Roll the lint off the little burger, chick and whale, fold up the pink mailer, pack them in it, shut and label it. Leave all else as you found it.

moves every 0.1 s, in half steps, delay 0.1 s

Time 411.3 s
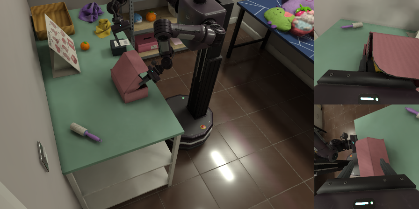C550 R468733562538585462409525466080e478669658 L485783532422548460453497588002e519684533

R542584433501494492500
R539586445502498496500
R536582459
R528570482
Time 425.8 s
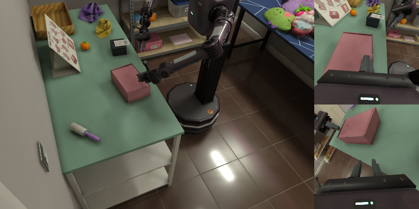C550 R483788627487559420428550549030e513709745 L486783555457556571586500552000e586703522

R467486566442548464500
R472480575439548459500
R475474587441550455500
R479470600448550454500
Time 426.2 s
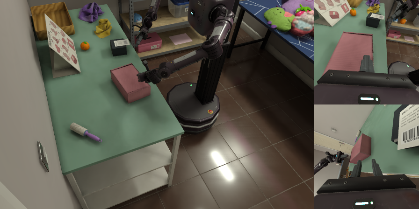C550 R475786642465528410466585540030e524713754 L486783555457556571586500552000e586703522

R479468609457550453500
R476472612466548457500
R475478604476544464500
R485488565487526479500
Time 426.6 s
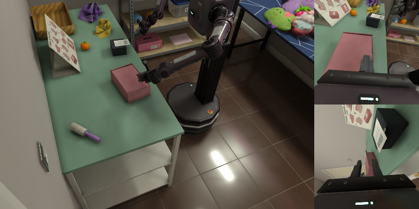C550 R470780666440516422509599514030e533708761 L486783555457556571586500552000e586703522

R495496522494508493500
R500500500
hold
hold
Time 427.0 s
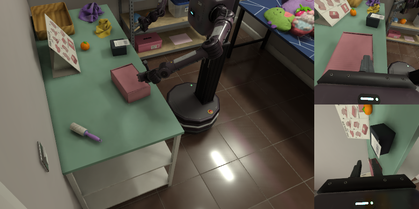C550 R467779675433518428520598506030e536705763 L486783555457556571586500552000e585703522

hold
R503498499
R503498497
hold
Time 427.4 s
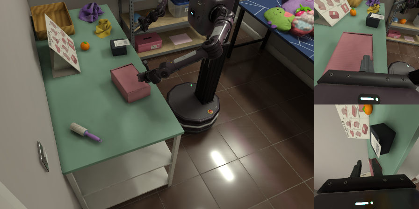C550 R468779675433518428520598506030e536705763 L486783555457556571586500552000e586703522

hold
hold
R495526496
R489556491
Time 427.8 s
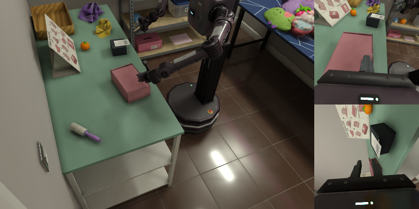C550 R468779674433518428520598506030e536705763 L486783555457556571586500552000e585703522

R486566487e454550465
R482560486e456548461
R470540469
R463522456
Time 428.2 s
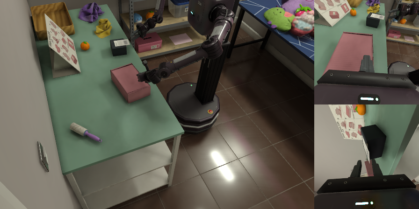C550 R463793671433518428520598506030e528715756 L485783555457556571586500552000e585703522

R466508462
R480504476500500500470
R491500490
R499498497
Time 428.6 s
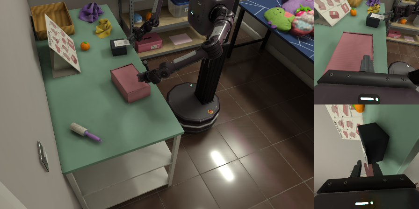C550 R457795664433518428520598505030e523720751 L486783555457556571586500552000e585703522

hold
hold
hold
hold
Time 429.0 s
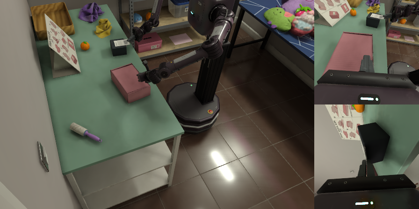C550 R456795664433517428519598505001e523721751 L486783555457556571586500552000e586703522

hold
hold
hold
R504504502
R506496502
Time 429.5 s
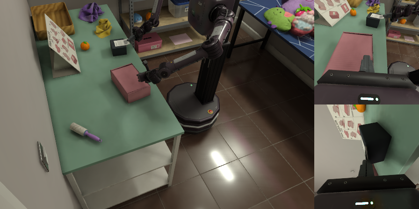C550 R456794664433517428519598505000e523721751 L486783555457556571586500552000e585703522

R510486502
R519470506501500498500
R529460508
R541452511
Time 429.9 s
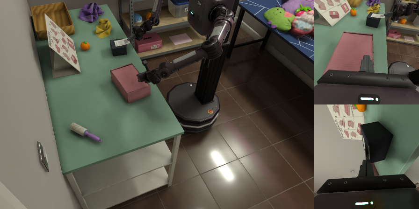C550 R457792664433518428520598506000e524718753 L485783555457556571586500552000e586703522

R555450515
R566450520
R569452512
R547466468500496500500
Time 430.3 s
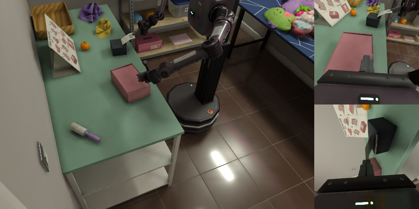C550 R467782667433518428520598506000e532709760 L486783555457556571586500552000e585703522

R519484417500494500500
R503492392500492500500
R503494392500492500500e445540457
R507492394500492500500e445540450
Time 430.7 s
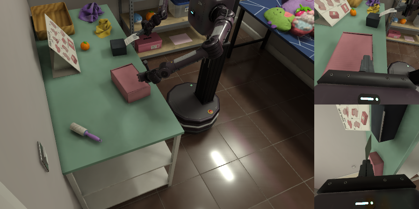C550 R475776656435519426520598507000e530712758 L486783555457556571586500552000e585703522

R507490394499492502500e449542447
R508492395500492500500e451542442
R506490396500492500500e452538436
R506492396500492500500e454534430
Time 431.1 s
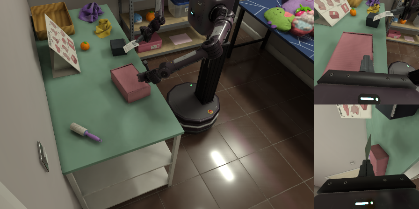C550 R476775630440518422520598508000e518721747 L486783555457556571586500552000e585703522

R507492394500492500500
R507492394500494500500
R508492397500494500500
R508490397500492500500e468518418
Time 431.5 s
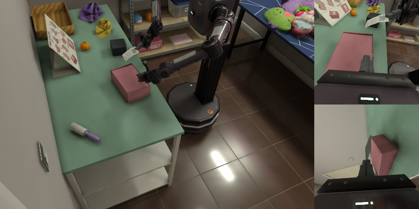C550 R476773609444518419519598509000e509728731 L486783555457556571586500552000e585703522

R505492398500492500500 L497494497496498498500
R501498398500492500500 L465480476484486487500
R498506399500492500500 L429464452470474474500
R484520406500492500500 L412454440463466471500
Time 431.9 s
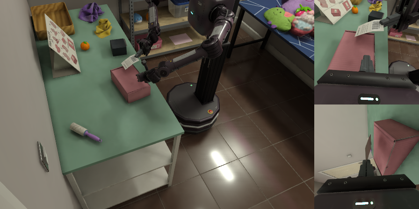C550 R477772582449518416518598510000e504733713 L483781552457561566583499555000e583700523

R476532420500492500500 L420456444464466472500
R483524453 L452470466477478483500
R497508488 L485486489
hold
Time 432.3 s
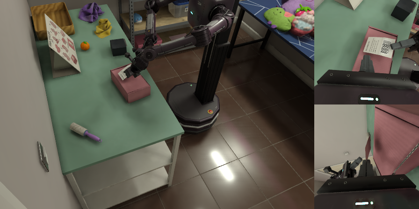C550 R473778565454518413518598511000e504737697 L466773541458581541569500572000e569690532

hold
hold
hold
R498500504e496494494 L500500504
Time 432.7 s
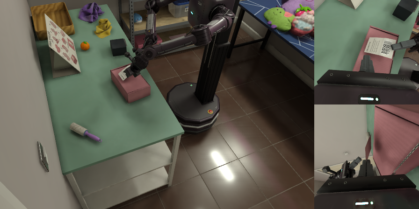C550 R474777565454518413518598511000e504737697 L467773541458582540569500572000e569690532

R498500506 L500500504
R498498506
hold
hold
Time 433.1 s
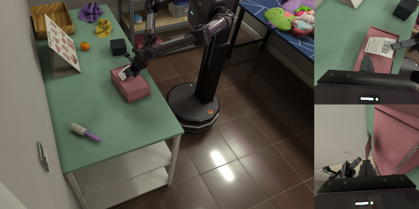C550 R473778565454518413518598511000e503736697 L466773541458582540569500572000e569690532

R508518508
R512536514500498500500 L500502504
R512538512 L493514517
R509528508 L484526532
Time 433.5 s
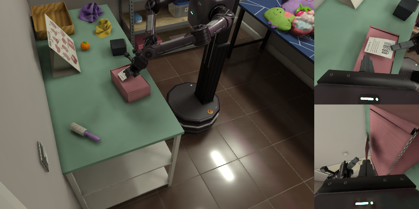C550 R474782567454518413518598511000e504738697 L466774541458582540569500572000e569690532

R508524508 L481530540
R506522507 L482532538
R507518505 L482534536
R507516505 L482534536
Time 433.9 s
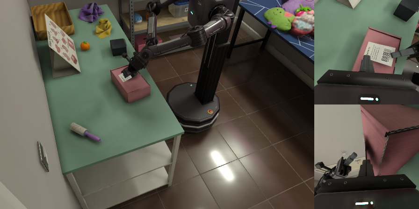C550 R475788568455518413518598511000e506741696 L462780548458582540569500572000e564695535

L482534536
L483534534
R502498501 L490536522
L499532508
